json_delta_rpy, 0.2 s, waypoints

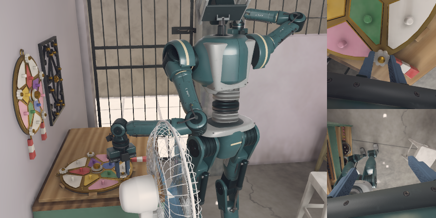R 285 -304 455, 0 0 -100, 0 -100 0, 110. L -37 523 59, 1 0 -100, 2 -100 0, 30. Base. Camera -1118 867 753, 84 -42 -34, -45 -89 -1

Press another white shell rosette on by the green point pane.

{"left": {"position": {"x": 0.1, "y": 0.0, "z": -2.5}, "rotation": {"roll": -0.2, "pitch": 0.4, "yaw": 0.0}, "grip": 0.01}, "base": {"forward": 0.1, "left": 0.0, "turn_left": 0.0}}
